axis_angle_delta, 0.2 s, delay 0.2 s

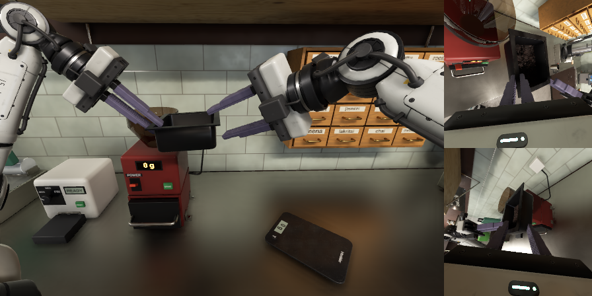R 430 340 401, -6 91 -42, 34 -38 -86, 52. L 347 479 384, 61 -33 -72, 53 -50 68, 12. Camera 137 63 506, 67 63 -38, 69 -73 0

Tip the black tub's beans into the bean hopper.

right position: 0.0 -3.1 0.7; rotation: -0.79 -0.62 -0.01 4.5
left position: 0.0 0.5 1.5; rotation: -1.00 -0.04 0.05 11.4; gripper: 0.0
